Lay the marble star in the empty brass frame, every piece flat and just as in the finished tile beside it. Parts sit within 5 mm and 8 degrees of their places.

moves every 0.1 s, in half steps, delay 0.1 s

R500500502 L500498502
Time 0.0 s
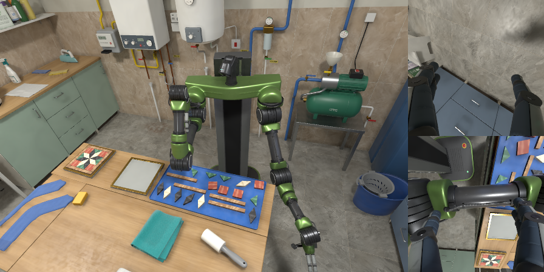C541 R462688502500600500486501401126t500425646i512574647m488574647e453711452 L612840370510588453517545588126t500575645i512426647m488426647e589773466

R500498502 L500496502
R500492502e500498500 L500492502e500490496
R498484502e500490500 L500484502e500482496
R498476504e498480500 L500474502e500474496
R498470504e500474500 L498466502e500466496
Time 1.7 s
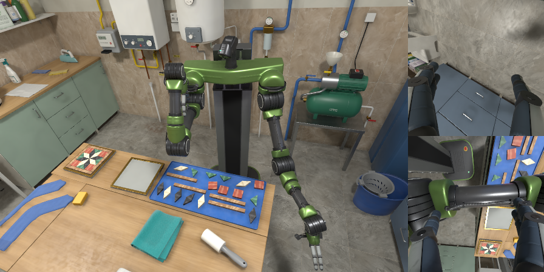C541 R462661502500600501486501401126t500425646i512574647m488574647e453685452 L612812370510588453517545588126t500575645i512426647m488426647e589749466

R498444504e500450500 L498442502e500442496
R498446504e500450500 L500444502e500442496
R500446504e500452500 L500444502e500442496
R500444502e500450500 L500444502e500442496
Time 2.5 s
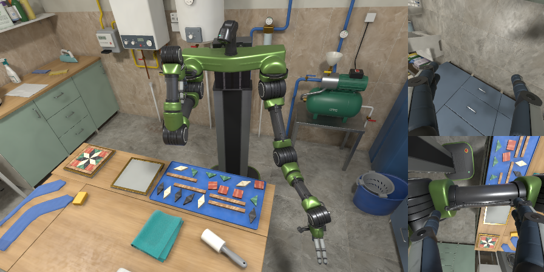C541 R462643502500600501486501401126t500425646i512574647m488574647e453667452 L612794370510588453517545588126t500575645i512426647m488426647e589731466

R498444504e500448500 L498442502e500442496
R500444502e500448500 L498442502e500442496
R500444502e500450500 L498444502e500442496
R500446502e500452500 L500446502e500442496
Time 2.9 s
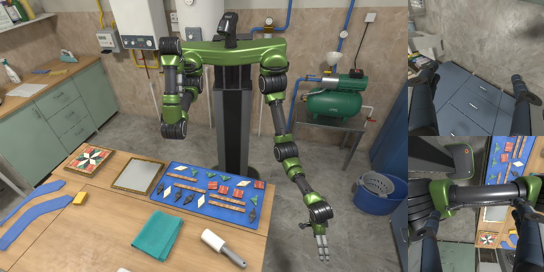C541 R462633502500600501486501401126t500425646i512574647m488574647e453656452 L612784370510588453517545588126t500575645i512426647m488426647e589720466

R498448502e500452500 L500446502e500442496
R498446504e500450500 L500442502e500442496
R498446504e500450500 L500444502e500442496
R500444504e500448500 L500442502e500442496
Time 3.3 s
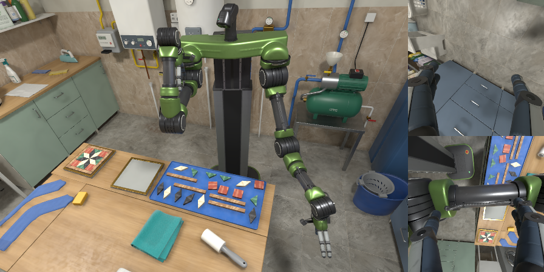C541 R462625502500600501486501401126t500425646i512574647m488574647e453649452 L612776370510588453517545588126t500575645i512426647m488426647e589713466

R500446504e500452500 L500446502e500442496
R500446502e500450500 L500444502e500442496
R500446502e500450500 L498444502e500442496
R498446502e500450500 L498442502e500442496
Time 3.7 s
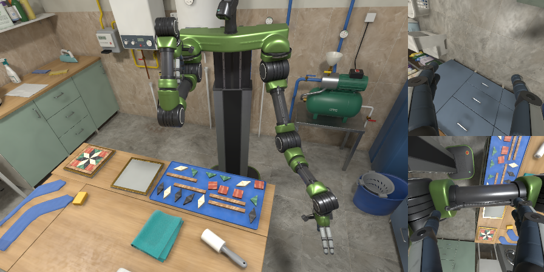C541 R462615502500600501486501401126t500425646i512574647m488574647e453638452 L612766370510588453517545588126t500575645i512426647m488426647e589702466

R498446504e500450500 L498444502e500442496
R498444504e500450500 L500444502e500442496
R500446504e500452500 L500446502e500442496
R500448502e500452500 L500446502e500442496
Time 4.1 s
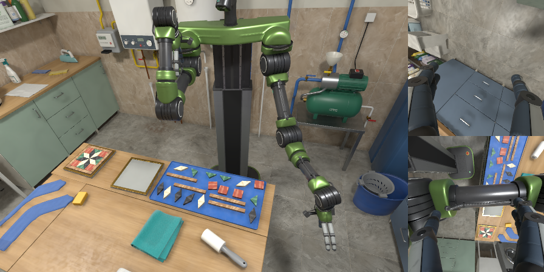C541 R462607502500600501486501401126t500425646i512574647m488574647e453631452 L612759370510588453517545588126t500575645i512426647m488426647e589695466

R500448502e500454500 L500446504e500442496
R498446502e500450500 L498444502e500442496
R498446504e500450500 L498444502e500442496
R498448504e500452500 L498446502e500442496
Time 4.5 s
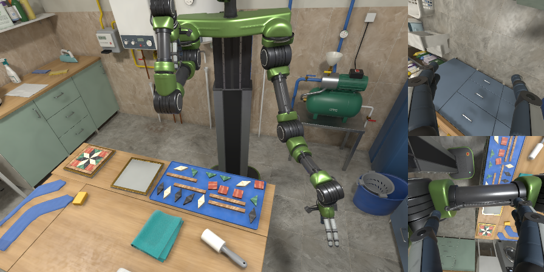C541 R462598502500600501486501401126t500425646i512574647m488574647e453620452 L612749370510588453517545588126t500575645i512426647m488426647e589684466

R498452504e500456500 L500450502e500442496
R500458504e500464502 L500456504e500442494
R500466504e500472502 L500464502e500452494
R500474504e500480500 L500472502e500464496
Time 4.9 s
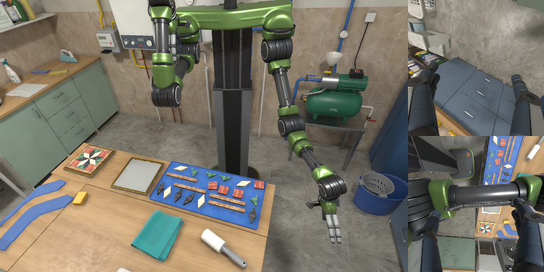C541 R462591502500600501486501401126t500425646i512574647m488574647e453615452 L612742370510588453517545588126t500575645i512426647m488426647e589678466

L500482502e500478496
hold
R498496502
hold
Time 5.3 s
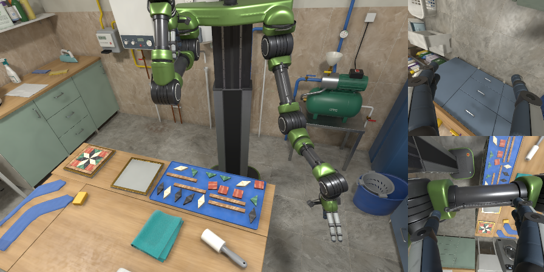C541 R462589502500600501486501401126t500425646i512574647m488574647e453612452 L612740370510588453517545588126t500575645i512426647m488426647e589673466

hold
hold
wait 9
R498494496508500497500t500503500i500497500m500497500 L504496506498498500500
R497490486518500497500t500511500i500489500m500489500 L511496509496498500500
